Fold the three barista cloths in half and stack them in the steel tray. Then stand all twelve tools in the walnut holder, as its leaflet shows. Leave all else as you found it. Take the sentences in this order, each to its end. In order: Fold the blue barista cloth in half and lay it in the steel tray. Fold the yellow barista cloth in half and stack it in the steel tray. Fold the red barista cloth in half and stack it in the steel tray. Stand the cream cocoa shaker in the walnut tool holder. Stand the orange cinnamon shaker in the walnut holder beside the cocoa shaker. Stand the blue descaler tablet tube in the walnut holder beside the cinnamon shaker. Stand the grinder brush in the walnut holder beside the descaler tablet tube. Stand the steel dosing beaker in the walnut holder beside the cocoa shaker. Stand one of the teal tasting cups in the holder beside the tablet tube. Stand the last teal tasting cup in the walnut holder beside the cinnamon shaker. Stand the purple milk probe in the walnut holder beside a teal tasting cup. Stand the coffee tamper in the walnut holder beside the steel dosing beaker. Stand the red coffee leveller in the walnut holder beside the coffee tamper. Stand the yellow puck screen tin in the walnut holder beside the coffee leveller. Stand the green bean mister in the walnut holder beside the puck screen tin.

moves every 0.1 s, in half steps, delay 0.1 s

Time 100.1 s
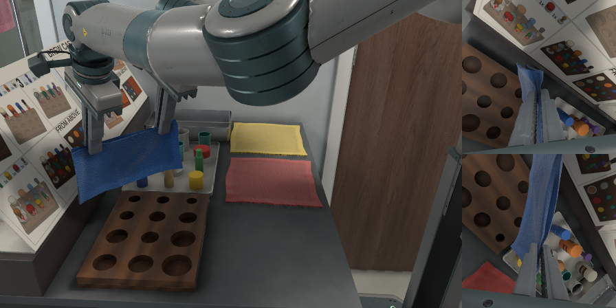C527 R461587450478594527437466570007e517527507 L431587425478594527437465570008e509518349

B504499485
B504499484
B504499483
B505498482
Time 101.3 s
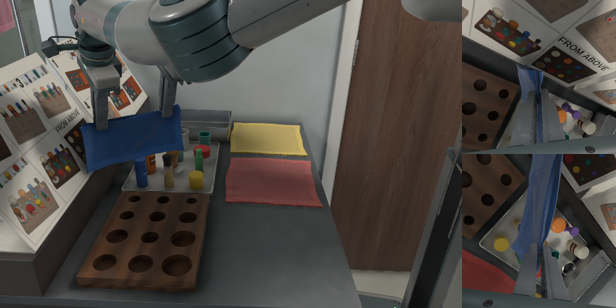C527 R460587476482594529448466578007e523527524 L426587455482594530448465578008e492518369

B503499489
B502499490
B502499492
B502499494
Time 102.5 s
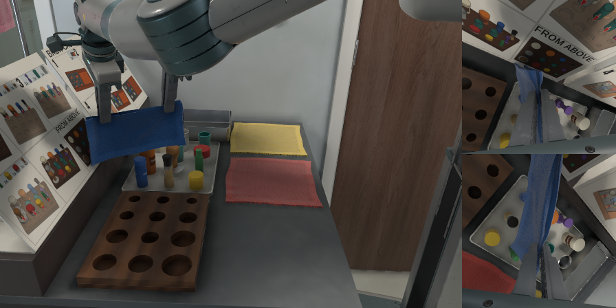C527 R460587482483594530451466580007e525527528 L425587463483594530451465580008e488518374

hold
hold
hold
hold
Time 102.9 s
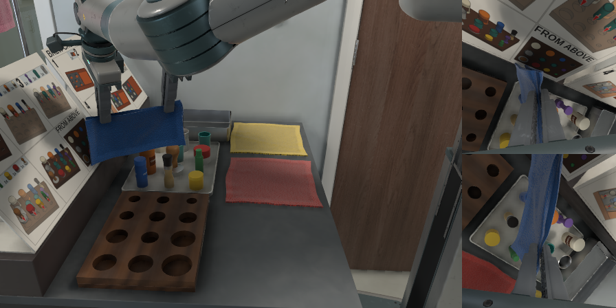C527 R460587482483594530451466580007e525527528 L425587463483594530451465580008e488518374

hold
hold
hold
hold
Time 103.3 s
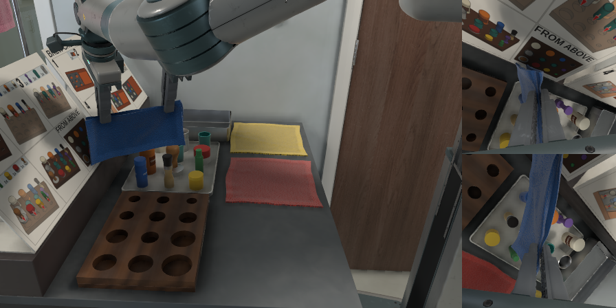C527 R460587482483594530451466580007e525527528 L425587463483594530451465580008e488518374

hold
hold
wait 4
B500499495
B500498484
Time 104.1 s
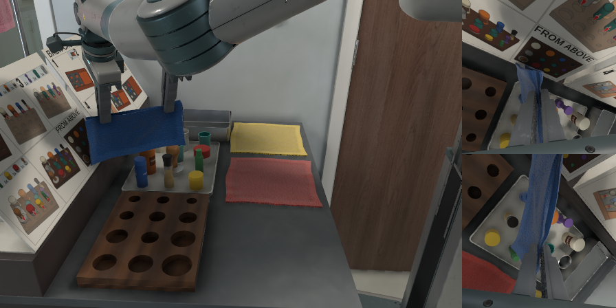C527 R460587483483594530451466580007e525527529 L425587463483594530451465580008e488518375

B501496471
B501494458
B501491447
B501490437
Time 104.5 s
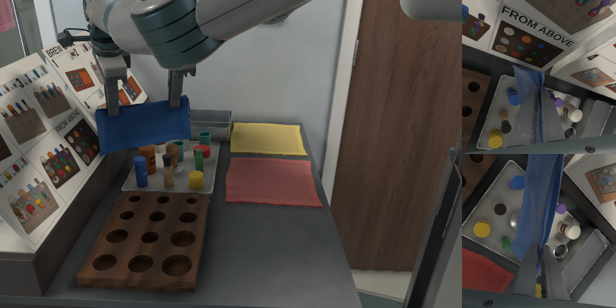C527 R465587499486594532459465584007e537527541 L428587483486594532459465584008e481519393

B502489430
B501489425
B501489423
B501489423
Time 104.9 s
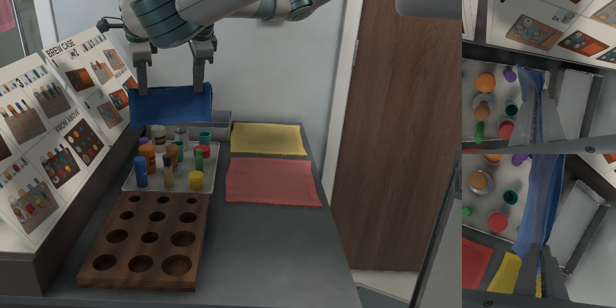C527 R481588534493594534478466591007e561527561 L442587527493594534477465591008e475518427

B502489426
B501489432
B501490439
B501492448
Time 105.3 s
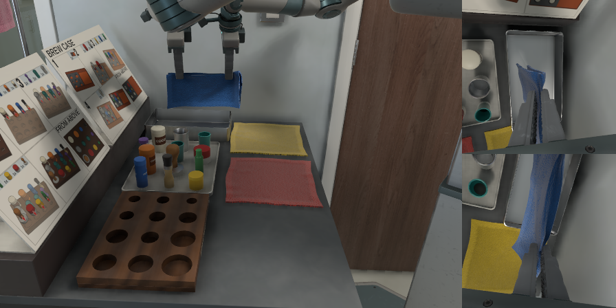C527 R505588565500594534497466594007e587527574 L465587566500594534497466594008e476518461

B501494460
B501496473
B500498486
hold
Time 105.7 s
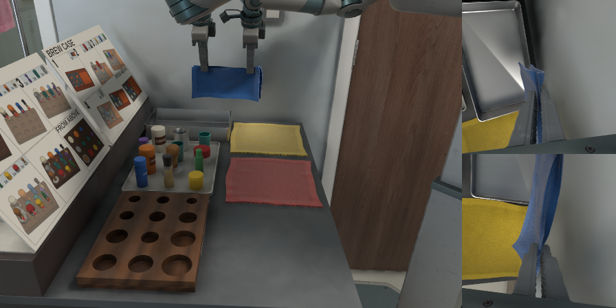C527 R519587579504594534507466594007e599527578 L480587583504594534507466594008e479518475

hold
hold
hold
hold
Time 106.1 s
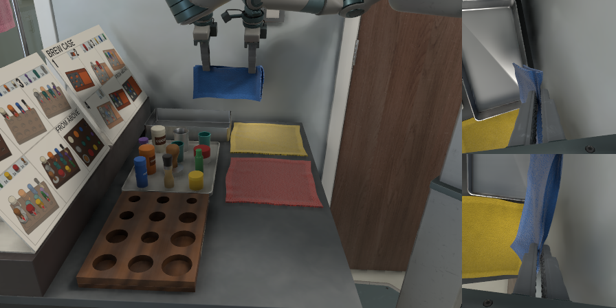C527 R519587578504594534507465594007e599527578 L479587583504594534507465594008e479518475

hold
hold
hold
hold
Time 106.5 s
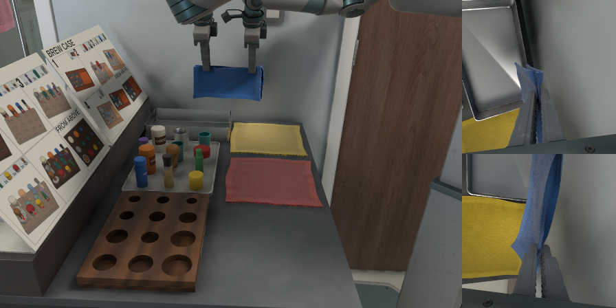C527 R519587579504594534507466594007e599527578 L480587583504594534507465594008e479518475

hold
hold
hold
R502498499 L502496499
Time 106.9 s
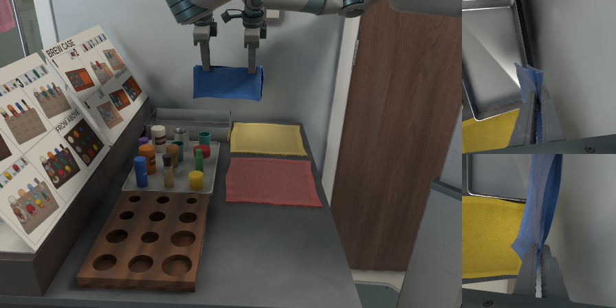C527 R519587579504594534507466594007e599527578 L480587583504594534507465594008e479518475

R491494500 L492494498
R480488502500498500500 L478490498
R461482503 L461486499500498500500
R447478504 L445480500
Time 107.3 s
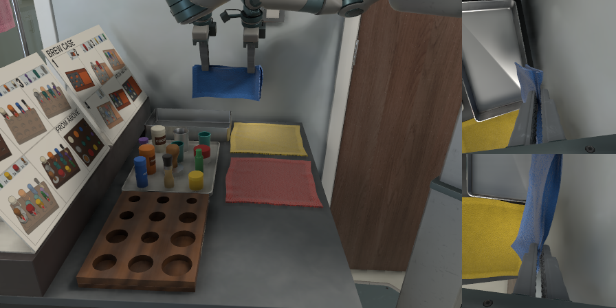C527 R517587579504594534507466594007e596525576 L477586583504594534507465594008e478518475

R433474507501498502500 L432476501500496500500
R426472507501496502500 L423472501
R420468508501496502500 L419468502501496502500
R422468507500496500500 L419468502
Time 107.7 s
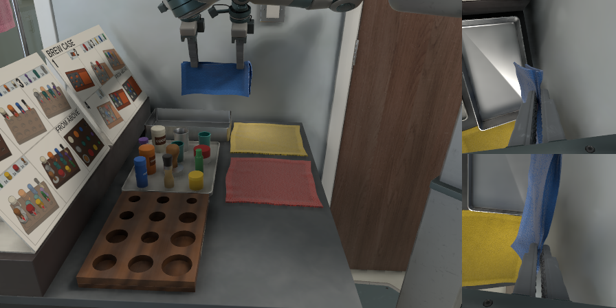C527 R506583580504594534505466594007e586520571 L466583584504594534505465594008e477514476

R423470506501496502500 L423470501499496503500
R428472506501496502500 L428472501
R437474505499496503500 L439474502499496503500
R448478506 L448476501
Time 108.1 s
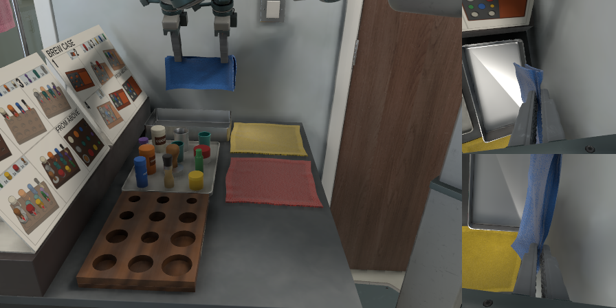C527 R492579581503594534503466594007e575512563 L452579584503594534503466594008e477509480

R461482503 L462482501
R473486501501498502500 L472486499
R485490502 L484490500
hold
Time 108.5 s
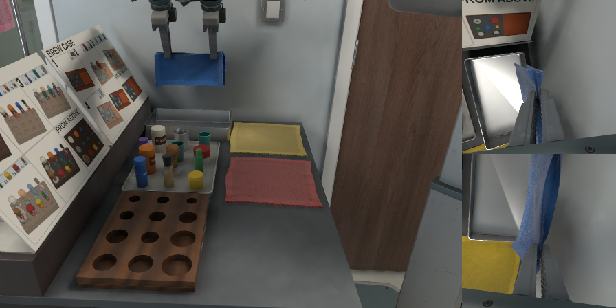C527 R485576582502594534502466594007e569507557 L445576584502594534503466594008e477506482

L502496499500498500500
hold
hold
hold
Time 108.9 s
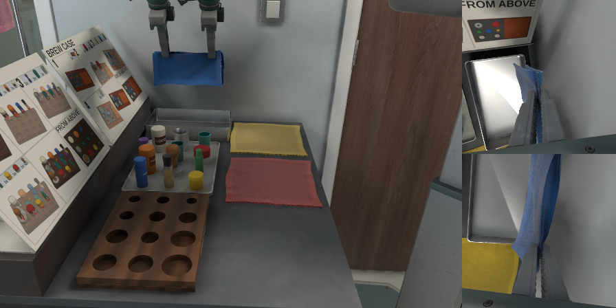C527 R484576582502594534502466594007e569507557 L444576584502594534502466594008e477506482

hold
hold
R506496499 L505496497
hold
hold
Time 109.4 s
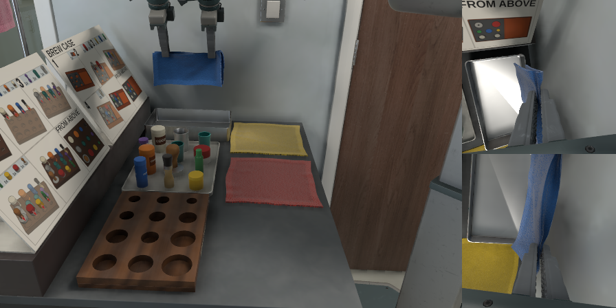C527 R484576582502594534502466594007e569507558 L445576584502594534502466594008e477506482

hold
R506498499
R506504499e493500492 L504504498e507502512
R506516499e493512492 L504516498e507514512
R504532500e493528492 L504530498e508530514
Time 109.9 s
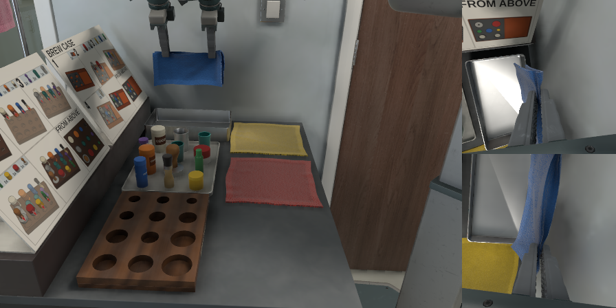C527 R485576582502594534502466594007e569508558 L445576584502594534502466594008e477507482

R504546500e492542490 L504546498e508544514
R504560498e491550487 L504560500e510554515
R504558498e491552489 L504560500e510554515
R504554498e492552490 L506554499e509554513
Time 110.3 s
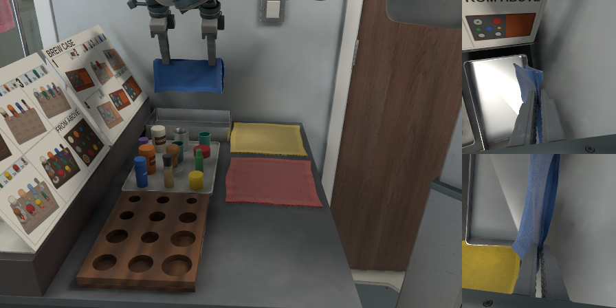C527 R484586582502594534502466594007e569516557 L445586584502594534502466594008e478515483

R506550499e493550492 L505548497e507552512
R506546499e493548492 L505544497e507550512
R506548499e493548492 L504546498e507548512
R504548500e492548490 L504548498e508550514
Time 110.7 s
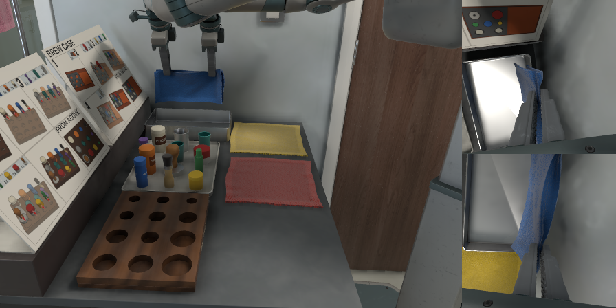C527 R485594582502594534502466594007e569525557 L445594584502594534502466594008e478524482

R504550498e492548490 L504550498e508550514
R504548498e492546490 L504548498e507550512
R504546498e493546492 L504546498e507548512
R504546500e493548492 L504546498e507548512
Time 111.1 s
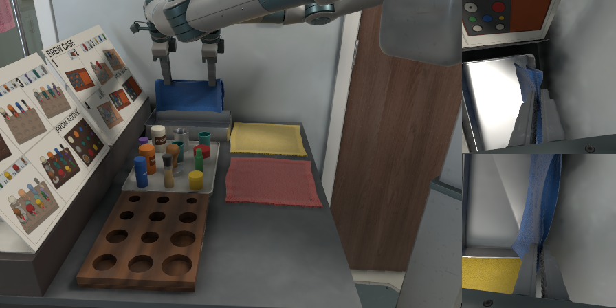C527 R484603582502594534502466594007e569533557 L445603584502594534502466594008e478532483

R504546500e493548492 L504546498e507548512
R506546499e494548494 L504546498e507548512
R506538499e494542497 L504538498e504546511
R504526500e494532497 L504524498e503534510
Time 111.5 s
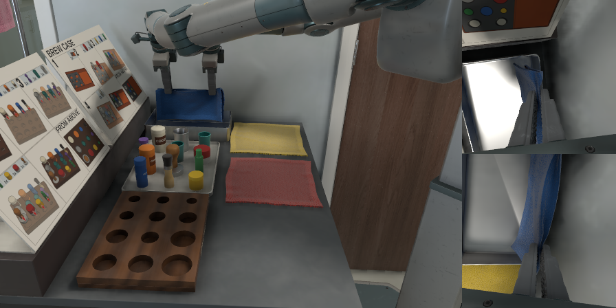C527 R485611582502594534502466594007e569542557 L445611584502594534502466594008e478541483

hold
hold
hold
hold
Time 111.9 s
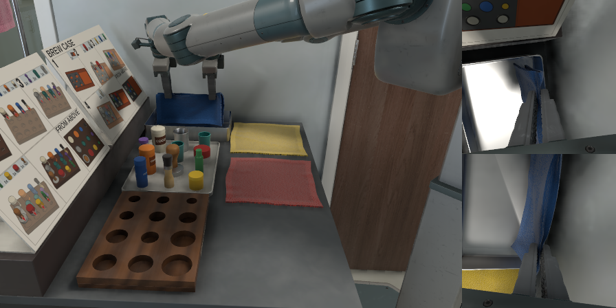C527 R484613582502594534502466594007e569544558 L445613584502594534502466594008e477543482

hold
R504498498
hold
hold
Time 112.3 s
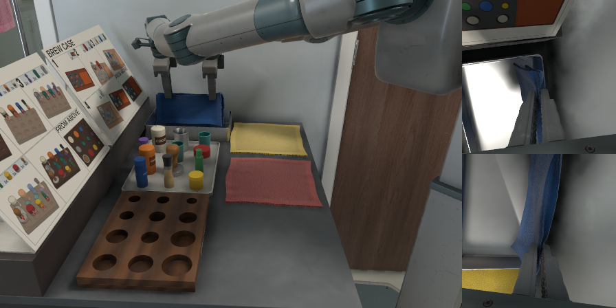C527 R485613582502594534502466594007e569544558 L445613584502594534502466594008e477543482

hold
hold
R505500502 L504500503
R504502507 L505502509500502500500
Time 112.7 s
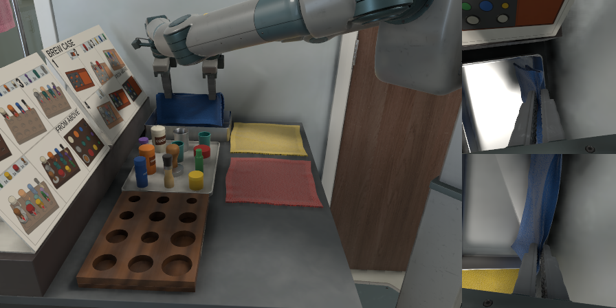C527 R485613582502594534502466594007e569544558 L445613584502594534502466594008e477543482

R506504515 L504504516
R506508519 L503508519
R506514519 L503514519
R505520513 L505520513
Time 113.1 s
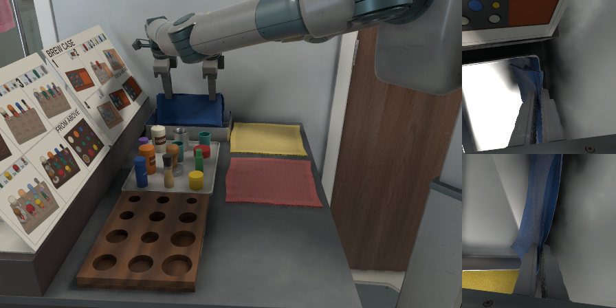C527 R485615585502594534502466594007e569544558 L445615587503594534502466594008e480543487

R503522501 L503522501
R504522486 L504520486
R503516473 L502516474
R502512467 L502512467
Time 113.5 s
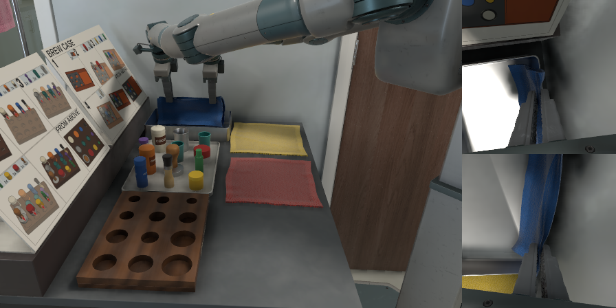C527 R485619583502594534502466594007e569546556 L445619586502594534502466594008e481545487

R503508464 L503508464
R504508466 L503506464
R505508468 L504508466
R503510469 L504510466
